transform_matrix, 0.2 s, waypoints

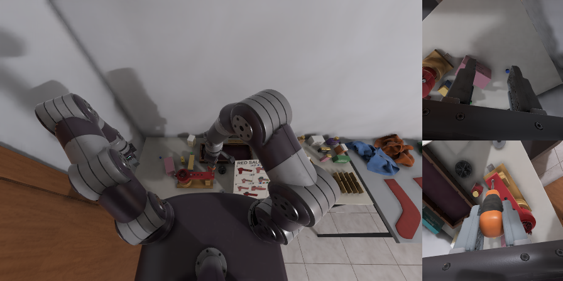R 324 -10 1074, 0 0 -100, -90 43 0, 29. L 362 422 1018, 0 -1 -100, 74 68 -1, 46. Base. Head 0 56. Camera 13 2 1734, 56 0 -83, 0 -100 0
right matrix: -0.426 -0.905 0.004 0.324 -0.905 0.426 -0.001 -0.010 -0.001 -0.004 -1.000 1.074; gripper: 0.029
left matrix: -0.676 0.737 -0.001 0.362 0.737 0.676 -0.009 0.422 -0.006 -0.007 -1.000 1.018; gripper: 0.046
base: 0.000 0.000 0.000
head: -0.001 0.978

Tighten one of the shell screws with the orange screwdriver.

right matrix: -0.796 -0.606 0.002 0.323 -0.606 0.796 -0.004 -0.011 0.001 -0.004 -1.000 1.072; gripper: 0.018
left matrix: -0.674 0.739 -0.001 0.362 0.739 0.674 0.001 0.422 0.002 0.000 -1.000 1.018
head: -0.005 0.976
